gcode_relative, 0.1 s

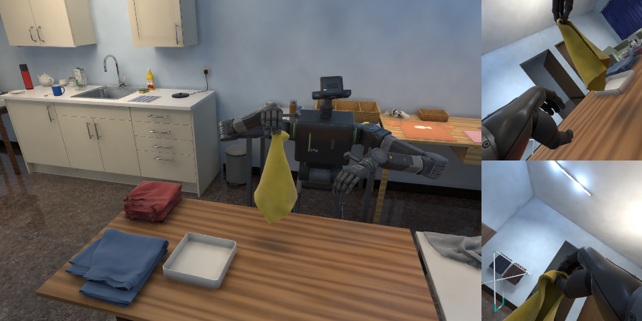R 645 -161 461, 85 16 -50, 49 9 87, 0, tips 17 45 121, 22 60 125, 4 58 124, -12 54 122, -27 57 109. L 587 72 222, 53 -37 -76, -63 44 -64, 44, tips 15 -17 124, 21 -76 125, 4 -77 125, -12 -77 122, -27 -79 110. Base. Camera 1677 -14 843, -88 -24 -42, -25 97 -2

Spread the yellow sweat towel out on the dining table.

T1 G91 G1 X0.0 Y0.0 Z0.0 A0.0 B0.0 C0.0 S0.1
T2 G91 G1 X0.0 Y0.0 Z0.0 A0.0 B0.0 C0.0 S44.1
